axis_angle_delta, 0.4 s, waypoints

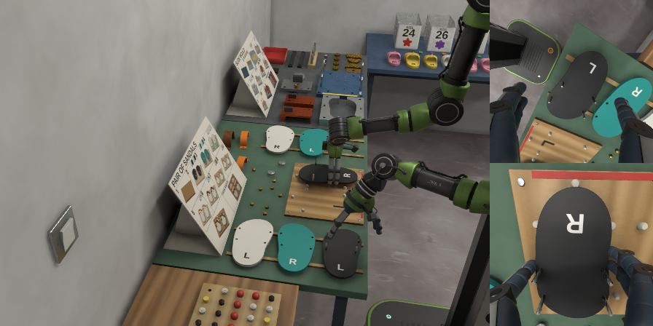R 442 -281 38, 0 0 -100, -11 99 0, 103, tips 0 -60 145, 12 60 147, -12 61 147. L 359 140 122, 0 0 -100, 92 40 0, 126, tips 0 75 145, 12 -74 147, -12 -74 147. Base. Camera 449 1327 1139, 17 -81 -56, -98 -20 0

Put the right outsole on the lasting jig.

right position: 0.0 0.1 -1.0; gripper: 8.8; thumb: 0.0 2.6 0.0; index: 0.0 -2.2 0.1; middle: 0.0 -2.2 0.1
left position: 0.0 0.0 0.0
base: 0.0 0.0 0.0
